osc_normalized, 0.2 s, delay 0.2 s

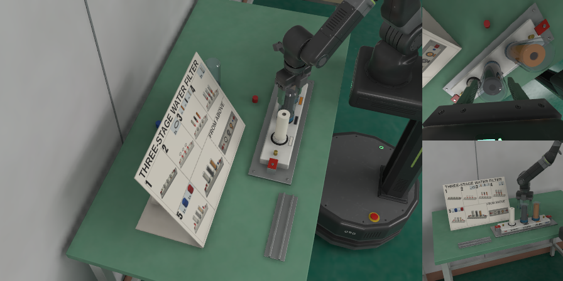R 370 280 154, -1 -1 -100, -58 -82 1, 67. Base. Camera 304 1333 1248, 19 -58 -79, -96 -29 -1

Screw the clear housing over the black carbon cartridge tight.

[0.003, -0.005, 0.002, -0.006, 0.001, -0.003, 0.17, 0.000, 0.000, 0.000]
